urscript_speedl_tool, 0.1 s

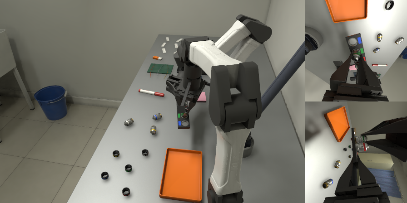R 94 551 747, -44 22 -87, -1 -97 -24, 7. L 95 533 672, 1 97 23, -88 -10 46, 23. Camera 687, -2 59 81, 100 3 0

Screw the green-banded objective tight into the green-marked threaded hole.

speedl(in_tool([0.000, 0.000, 0.000, 0.00, 0.00, 0.00]), a=5) # right
rq_move(255) # right
speedl(in_tool([0.000, 0.006, 0.001, -0.03, -0.02, 2.13]), a=5) # left
rq_move(194) # left
